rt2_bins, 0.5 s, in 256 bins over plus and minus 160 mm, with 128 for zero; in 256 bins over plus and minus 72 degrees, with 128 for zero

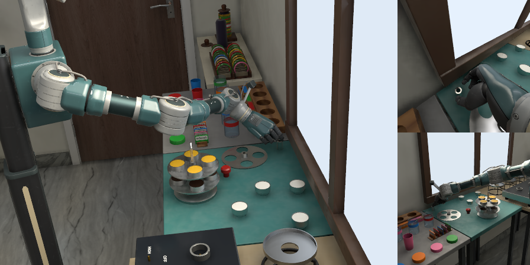R 772 -138 856, 57 15 -81, 26 -97 1, 20, tips 15 22 124, 15 71 125, 6 44 75, -10 40 66, -21 39 60. Base. Camera 23 -1631 1745, 26 85 -46, 94 -34 -9

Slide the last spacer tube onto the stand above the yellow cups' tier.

0 136 129 111 128 128 128 224 128 133 128 128 123 128 128 128 128 128 128 128 128 128 128 128 128 128
